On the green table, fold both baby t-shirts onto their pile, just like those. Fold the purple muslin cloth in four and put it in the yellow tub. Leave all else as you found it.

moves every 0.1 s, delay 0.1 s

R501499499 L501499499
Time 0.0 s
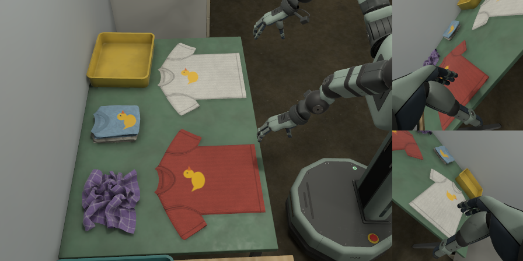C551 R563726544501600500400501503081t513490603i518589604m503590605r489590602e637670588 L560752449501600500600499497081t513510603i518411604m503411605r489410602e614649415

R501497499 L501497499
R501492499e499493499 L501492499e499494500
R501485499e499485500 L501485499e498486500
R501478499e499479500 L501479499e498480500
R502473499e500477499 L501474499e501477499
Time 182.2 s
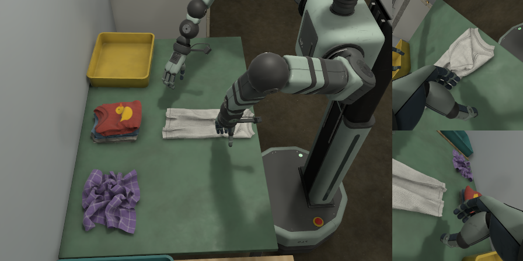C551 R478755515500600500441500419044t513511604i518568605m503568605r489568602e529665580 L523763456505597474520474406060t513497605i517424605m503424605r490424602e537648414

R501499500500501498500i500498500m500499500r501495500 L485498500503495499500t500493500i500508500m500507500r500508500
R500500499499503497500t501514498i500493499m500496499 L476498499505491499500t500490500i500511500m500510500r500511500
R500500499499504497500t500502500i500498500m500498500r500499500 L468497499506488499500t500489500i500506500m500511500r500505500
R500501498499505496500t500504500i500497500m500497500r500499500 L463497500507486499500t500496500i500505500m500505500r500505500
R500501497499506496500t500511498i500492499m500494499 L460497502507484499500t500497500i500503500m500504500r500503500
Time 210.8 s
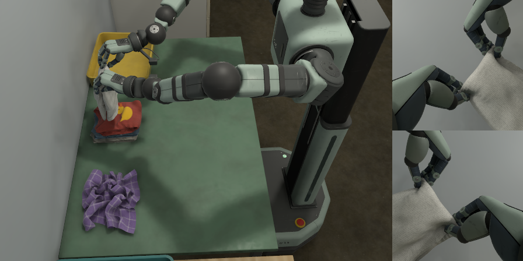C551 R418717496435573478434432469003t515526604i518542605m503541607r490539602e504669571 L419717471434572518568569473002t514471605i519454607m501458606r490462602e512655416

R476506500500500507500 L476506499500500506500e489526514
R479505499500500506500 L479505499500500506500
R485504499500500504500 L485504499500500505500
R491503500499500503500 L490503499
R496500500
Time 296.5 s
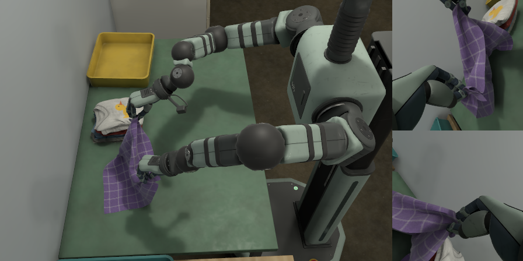C551 R449725447464593491410463478000t512531605i518541605m504541606r490538602e514707519 L461740403479598498589518459000t514464603i518453605m504456604r490460602e527644361

R500487499500505500500e493491486 L492476484498508503500
R500488499500505499500e492490488 L492476485498508503500
R499487499500505499500e492488487 L492476486498508503500
R499487499500505499500e493488485 L491476487498508503500
R499487498500505500500e493484487 L491475487498508503500
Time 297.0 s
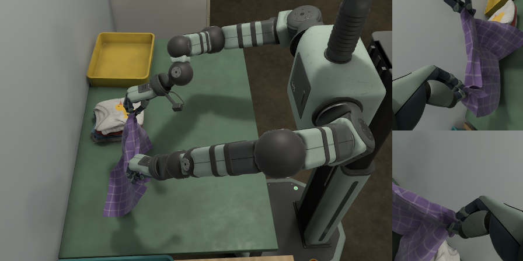C551 R448719446465593495407464487000t512531605i518541605m504541606r490538602e510702512 L456727395473596498581522445000t514464603i518453605m504456604r490460602e534640354

R500486495500504500500e491464492 L490475488498507503500
R500487498501504499500e490447499 L490476488498507503500
R498488503501505499500e493455499 L491477490498507503500
R498489503500505499500e497470495 L492480492498506503500
R500492500499503500500i497480489e499483495 L494484495499504502500
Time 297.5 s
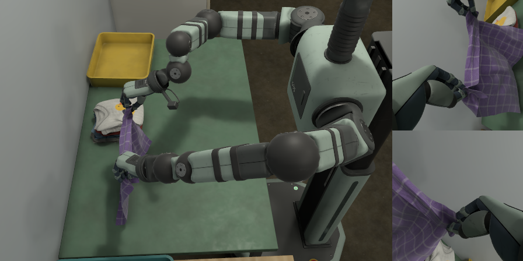C551 R446713445465594498406465494000t512531605i518541605m504541606r490538602e506684508 L450715389467594499572524434000t514463603i518453605m504456604r490460602e539637351

R500494500500502500500e500487496 L496489497499503501500
L498495498i498520491
R501497501500501500500 L500498500
hold
Lm500507497
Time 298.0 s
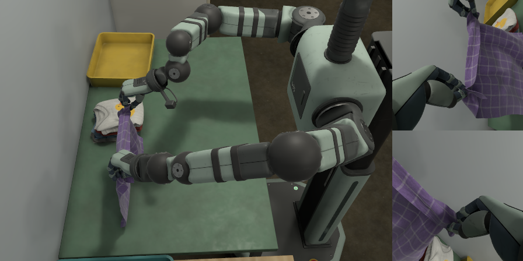C551 R446711445466594499406466497000t512531605i518541605m504541606r490538602e506677506 L448711387466594499569524431000t514463603i518453606m504456604r490460602e540637351

hold
hold
Lt503474485
R502499502 L501499502
hold
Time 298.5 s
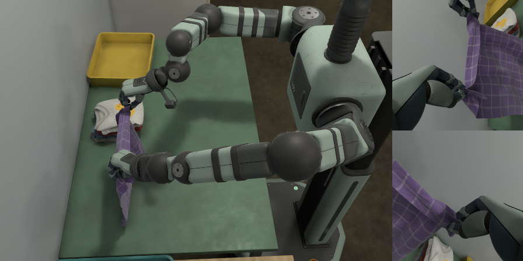C551 R446711445466594499406466497000t512531605i518541605m504541606r490538602e506677506 L448711387466594499569524431000t514463603i518453606m504457604r490460602e540637351

hold
L502499501
hold
hold
hold
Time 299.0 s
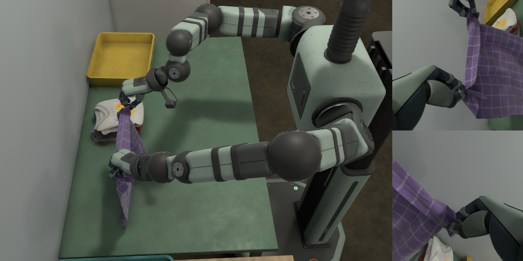C551 R446711445466594499406466497000t512531605i518541605m504541606r490538602e506677506 L448711387466594499569524431000t514463603i518453606m504457604r490460602e540636351

hold
hold
hold
hold
hold
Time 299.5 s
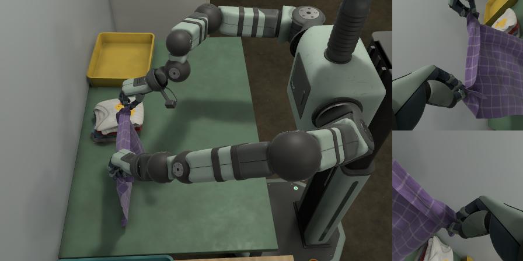C551 R446711445466594499406466497000t512531605i518541605m504541606r490538602e506677506 L448711387466594499569524431000t514463603i518453606m504457604r490460602e540636351

hold
hold
hold
hold
hold
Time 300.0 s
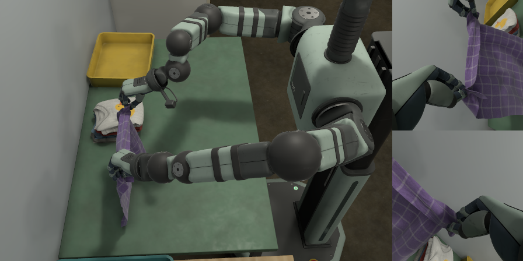C551 R446711445466594499406466497000t512531605i518541605m504541606r490538602e506677506 L448711387466594499569524431000t514463603i518453606m504457604r490460602e540636351

hold
R506500501e501492502 L505500501
R510502501e502485503 L509502501
R515505502e503481505 L515504500
R519507502500500499500e503479503 L519507499500500499500
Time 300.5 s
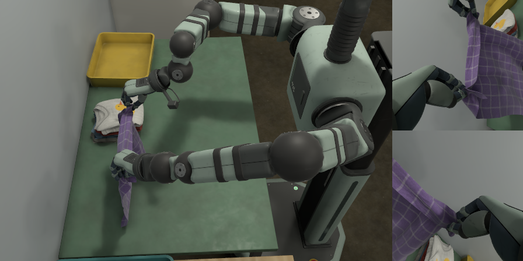C551 R448712445466594499406466497000t512531605i518541605m504541606r490538602e506674507 L450713388466594499569524431000t514463603i518453606m504457604r490460602e541636351

R522508502e503477500 L521508500
R524511503500500498500e504477499 L524512501500500498500
R524512503500500497500e504480497 L524512501
R524513503500500497500e503484495 L523512501500500498500
R523514503500500497500e502489494 L522514500500500497500
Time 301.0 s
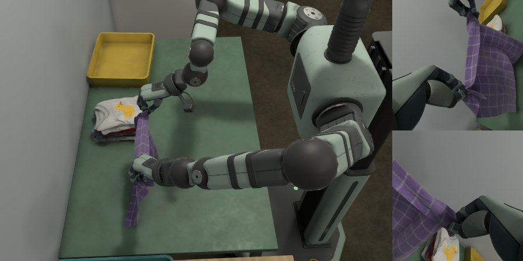C551 R461719446469595499405469497000t512531605i518541605m504541606r490538602e508661506 L463719388469595499569522432000t514463603i518453606m504457604r490460602e546636346

R522515503500500497500e502490494 L522515500500500496500r500501500
R521517503501500496500e502492493 L521516500500500496500
R521517502501500495500e502492493 L521517500500499495500
R520517502500500494500e502493492 L520518500500500495500
R520517502500500494500e502493493 L520518500499500495500
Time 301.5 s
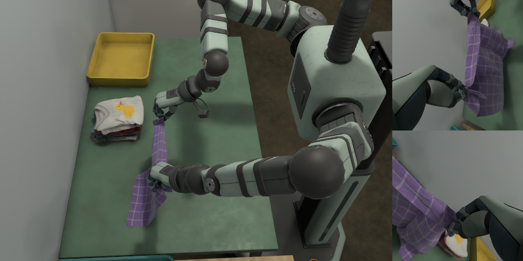C551 R471727446475597499403475497000t512531605i518541605m504541606r490538602e509657503 L473727388476597500571518432000t514463603i518453606m504456604r490461602e548637343

R520518503500500495500e502494491 L520518500499500494500
R520518503501500495500e502493489 L520518500500500494500
R520518503501500494500e502495489 L520518500500500494500
R520518502500500494500e502496489 L520519500500500495500
R520519502500500494500e502496489 L520519500500500495500
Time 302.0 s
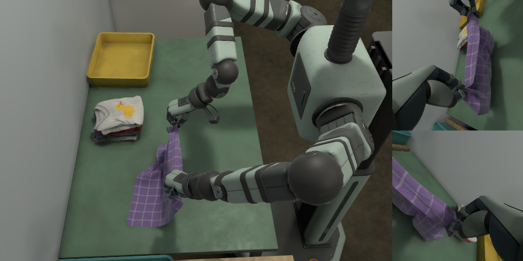C551 R481737447485599500401485497000t512531605i518541605m504541606r490538602e510653497 L484737388485599500572511432000t514463603i518453606m504456604r490461602e547639342

R520518502500499495500e502496488 L519518500500500495500
R520518502501499495500e502497487 L519519500499500494500
R520519502501500494500e501499487 L519519500499500494500
R520518502500500494500e499503491 L520518500500499494500
R520517502500499493500 L520517500500499493500
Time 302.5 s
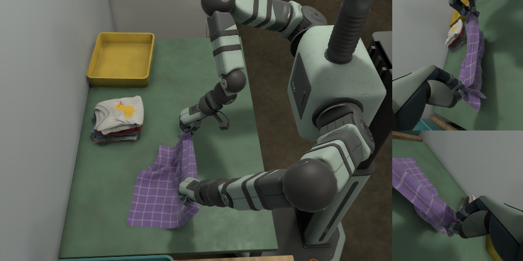C551 R493747448496600500400496497000t512531605i518541605m504541606r490538602e511651489 L495747388496600500573503432000t514463603i518453606m504456604r490461602e545644340

R521517502500499493500 L520517500500500493500
R522517502500500493500 L521517500500500493500
R523516502501500493500 L522516500500500493500
R523515501501499492500 L522515500499500493500
R520513501500499493500 L520513500499500493500
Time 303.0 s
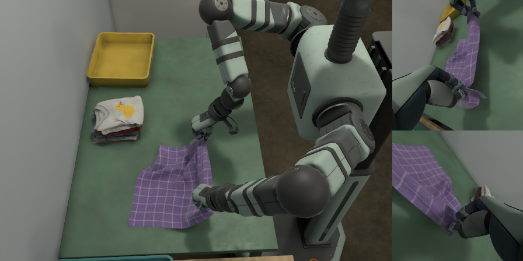C551 R503755448508600500400508497000t512532605i518542605m504541606r490538602e510655487 L505755388508600501573495432000t514463603i518453606m504456605r490461602e543647339

R518512502500500494500 L518511500500500493500
R515509502500500495500 L514509500500500495500
R511506501500499496500 L510506499499500497500
L506503499499500498500
R503500501
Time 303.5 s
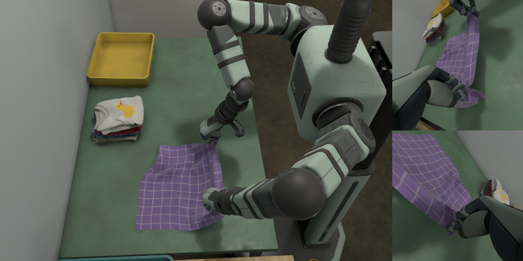C551 R511760448517599500402517497000t512532605i518542605m504541606r490538602e509659486 L513760389517599501572488432000t514463603i518453606m504456605r490461602e541649340

hold
hold
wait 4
R499496501 L498496500
R497492501 L496492499
R495486501 L494486499
